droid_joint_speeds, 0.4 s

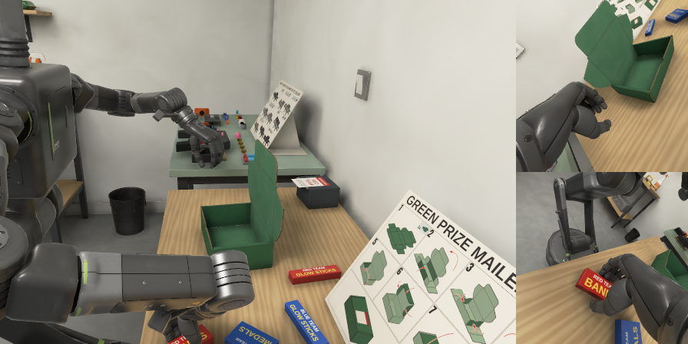R joints 55 71 -71 89 114 -84 -111, 338 -374 795, -1 0 -100, -51 86 0, 55, tips 15 12 124, 21 82 125, 4 82 125, -13 82 121, -28 84 109. L joints 52 65 -52 128 60 -58 25, 430 188 942, 12 -8 -99, -81 57 -15, 22, tips 15 -29 124, 21 -65 125, 4 -65 125, -12 -65 121, -28 -67 109. Torso joints 281. Base. Camera 342 -895 1325, 21 91 -35, 98 -21 4

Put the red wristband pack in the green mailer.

[0.00, 0.00, 0.00, 0.00, 0.00, 0.00, 0.00, 0.72, 0.000, 0.038, 0.000, 0.000, -0.038, 0.000, 0.000, -0.038, 0.000, 0.000, -0.038, 0.000, 0.000, -0.039, 0.000, 0.00, 0.00, 0.00, 0.00, 0.00, 0.00, 0.00, 0.77, 0.000, 0.000, 0.000, 0.000, 0.000, 0.000, 0.000, 0.000, 0.000, 0.000, 0.000, 0.000, 0.000, 0.000, 0.000, 0.000, 0.000, 0.000, 0.000]
